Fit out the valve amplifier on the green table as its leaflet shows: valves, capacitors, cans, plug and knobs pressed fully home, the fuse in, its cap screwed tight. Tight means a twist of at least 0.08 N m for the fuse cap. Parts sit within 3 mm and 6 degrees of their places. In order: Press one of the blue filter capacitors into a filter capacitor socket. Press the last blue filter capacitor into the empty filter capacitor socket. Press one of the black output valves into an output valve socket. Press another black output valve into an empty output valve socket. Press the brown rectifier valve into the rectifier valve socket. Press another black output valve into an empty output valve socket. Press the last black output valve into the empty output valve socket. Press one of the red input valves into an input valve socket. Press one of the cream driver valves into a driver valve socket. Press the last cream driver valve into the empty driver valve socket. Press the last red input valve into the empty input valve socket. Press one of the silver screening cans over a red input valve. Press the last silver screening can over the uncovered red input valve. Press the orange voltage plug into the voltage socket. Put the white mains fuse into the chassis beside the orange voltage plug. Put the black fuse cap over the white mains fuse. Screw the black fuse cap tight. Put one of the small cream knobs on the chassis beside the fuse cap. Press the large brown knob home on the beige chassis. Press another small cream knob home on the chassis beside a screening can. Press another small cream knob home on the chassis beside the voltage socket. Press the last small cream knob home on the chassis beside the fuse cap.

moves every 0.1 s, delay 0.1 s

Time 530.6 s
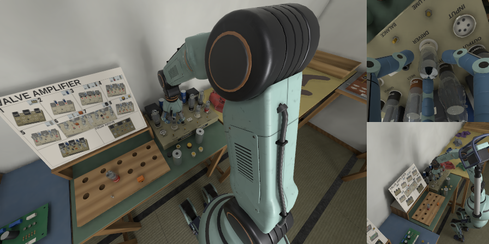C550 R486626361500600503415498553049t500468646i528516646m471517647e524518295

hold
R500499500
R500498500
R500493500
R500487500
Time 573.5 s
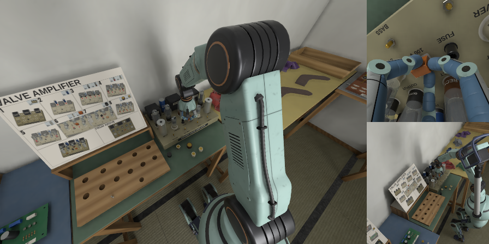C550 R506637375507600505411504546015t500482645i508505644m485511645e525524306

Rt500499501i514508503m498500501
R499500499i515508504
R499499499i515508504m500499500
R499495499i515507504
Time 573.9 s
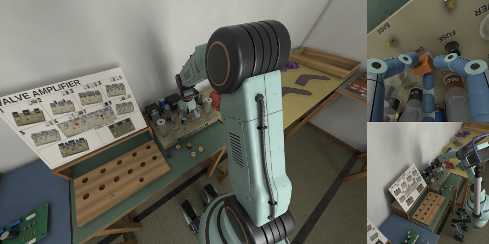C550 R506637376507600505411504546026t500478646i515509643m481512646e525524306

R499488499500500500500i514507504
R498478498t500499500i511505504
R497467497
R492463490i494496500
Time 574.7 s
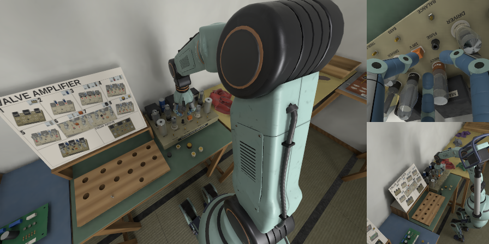C550 R499617366507600505411504545031t500477646i522513647m481511646e528516293

R467494460499495501500i498499500
R467497459499494501500
R467499459498493501500
R467502459498492501500
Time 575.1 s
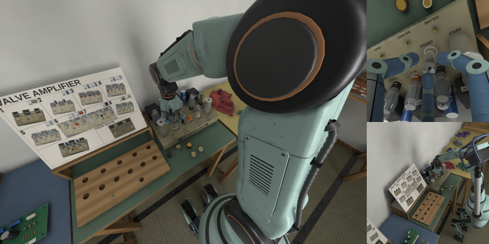C550 R485614349506600505408503538029t500477646i520511647m481511646e529513283

R467504459498492501500
R467505460498491502500
R467506460498491502500
R467507460499491501500
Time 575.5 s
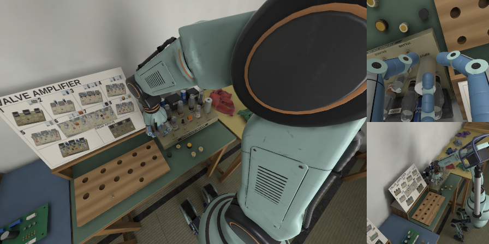C550 R471615331504600504404503526029t500477646i519511647m481511646e528512280

R467508460499491501500
R468510460498491502500
R468511460498491502500
R467512460498492502500
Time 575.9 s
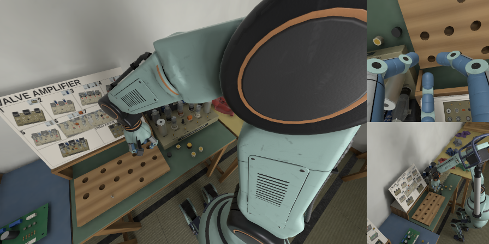C550 R457618313502600503401502513029t500477646i519511647m481511646e524512278

R467513461498493501500
R468515461499493501500
R468516462499494501500
R469518462499495501500
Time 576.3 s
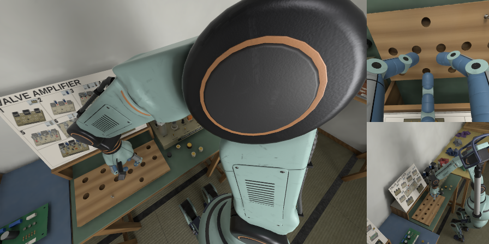C550 R443624295501600502400501502029t500477646i519511647m481511646e514515277

R469522462499496501500
R471524464499497501500
R475527469499498501500
R482526478
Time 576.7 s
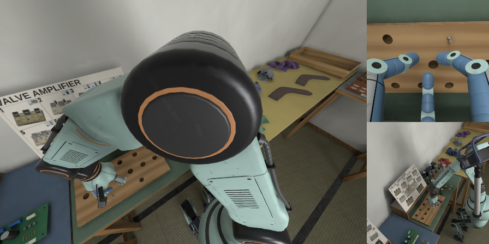C550 R430633278501600501400501496029t500477646i519511647m481511646e501521274

R489521488
R496514495
hold
hold
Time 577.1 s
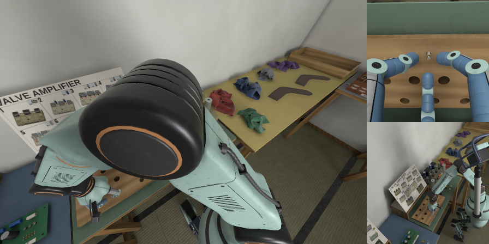C550 R425642272500600501400500495029t500477646i519511647m481511646e493526273

hold
R500506499499499500500t500504500i495498500m504498500
R501512498
R501513499t500504500i495497500
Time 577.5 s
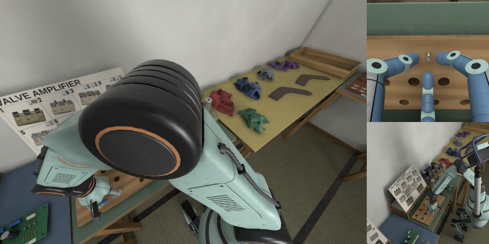C550 R425643272500600500400500494028t500478646i519511647m481511646e492526273

R500509500t500504500i495497500m504498500
R500504500t500504500i495497500m504498500
Rt500504500i495497500m504498500
Rt500504500i495497499m504497500
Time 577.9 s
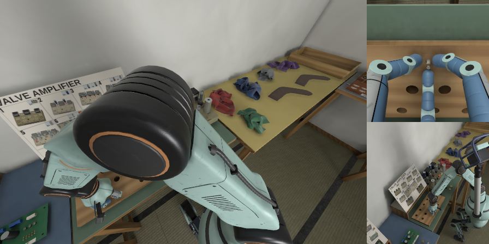C550 R425647271500600500400500494016t500483646i513508647m486509646e491528273

Rt500504500i495497499m504497500
Rt500504500i495497500m504497500
Rt500504500m504498500
Rt500504500i496498500m504498500
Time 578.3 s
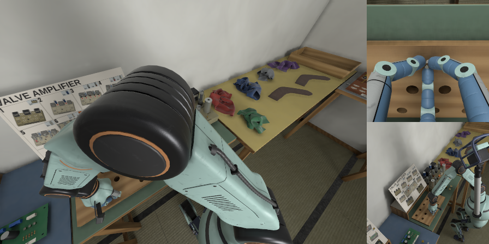C550 R425647271500600500400500494005t500488646i507504646m490506647e491528273

Rt500501499i497498498m503498498
Rt500504497i493496495m507496495
Rt500507495i489494492m511494492
Rt500508496
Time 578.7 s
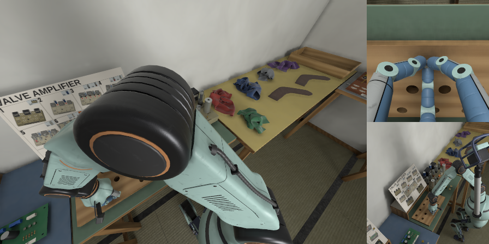C550 R425647271500600500400500494003t500489646i506504647m491505647e491528273

R500499500m510494494
R500493500i491495494
R501484501
R506472505t500508496
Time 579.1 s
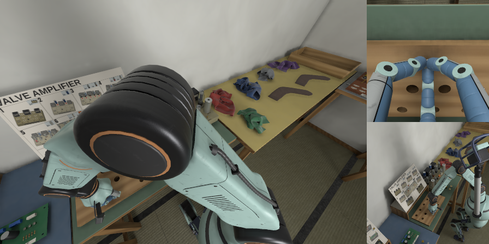C550 R425646271500600500400500494001t500489646i505503646m492505646e491527273

R512463510
R521463518
R529466526
R534472530500499500500
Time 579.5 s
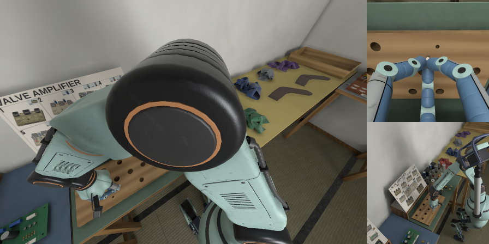C550 R430632276499600500400499494001t500489646i505503646m492505646e502520274

R536476533
R536480535
R535483536500499499500
R535485537
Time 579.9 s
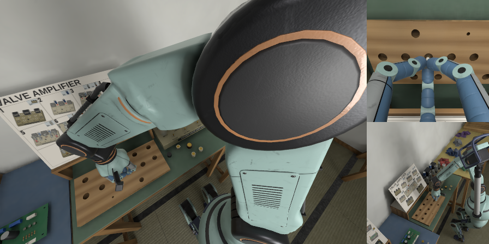C550 R445621290499600500400499493001t500490646i505503646m492505646e519513276

R535486539500499499500
R534488539500498499500
R533491540
R532493542501499499500
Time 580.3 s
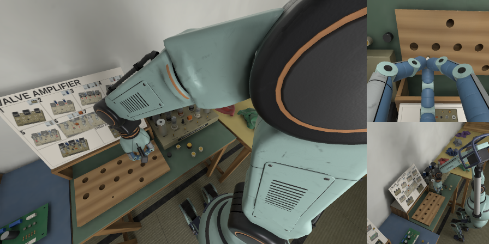C550 R460615307499600499400499491001t500490646i505503646m492505646e529510275

R532494543501498500500
R531496543
R530497545501499499500i492495495m509493495
R529500546501498499500
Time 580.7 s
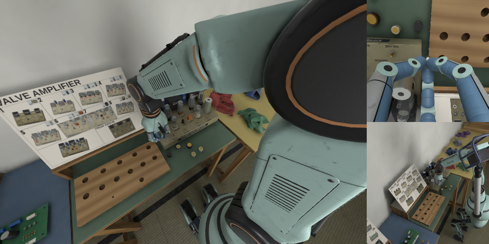C550 R474612325498600499401498488001t500490646i505503646m492505646e533510275

R528502546
R527504547500499499500
R525507547
R524512548501499500500
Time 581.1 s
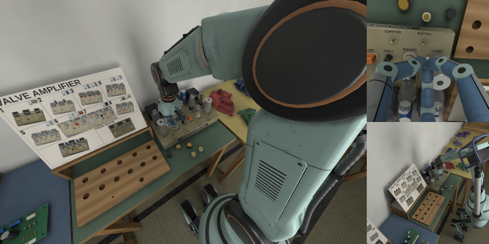C550 R486612345499600499401499486001t500489646i505503646m492504646e531512282

R522517546
R519524540
R514529531
R508526519
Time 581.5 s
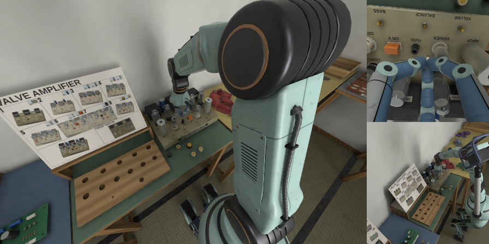C550 R496619365499600499401499485001t500489646i505503646m492504646e528517294

R503520508
R500511502
R500504500
hold
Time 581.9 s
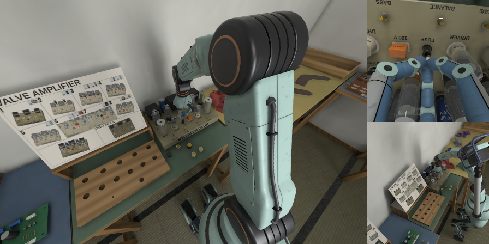C550 R498628370499600500401499485001t500489646i505503646m492504646e526521301

hold
R500500500501500498500
R499501499503500497500
R499503499503500497500
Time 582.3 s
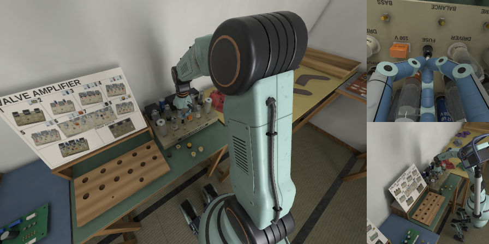C550 R498628370501600501401501485001t500489646i505503646m492504646e526521301

R500504500
R500506500
R500506500
R500506500
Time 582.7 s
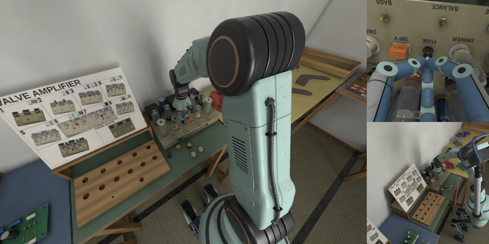C550 R498630370503600503401503485001t500489646i505503646m492504646e525521300

R500505500
R500505500
R500506500
R500506500
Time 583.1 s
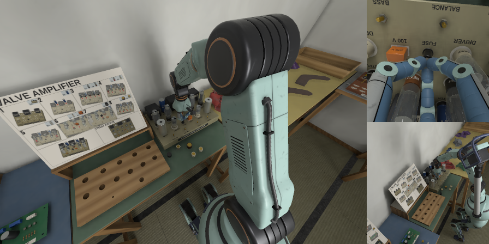C550 R498633370503600503401503485001t500489646i505503646m492504646e525522302

Ri493495496m510493494
R500501500
hold
hold
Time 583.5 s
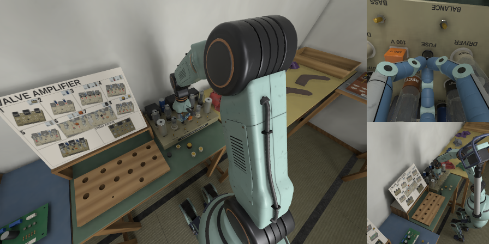C550 R498634370503600503401503485001t500489646i506503646m492504646e524522302

Rt500505498i496497498m505496497
Rt500501500i499500500m501500500
Rt500498500i502501500m498501500
Rt500496500i504502500m497502500
Rt500490499i511506499m492505499
Rt500479500i520512500m482511500
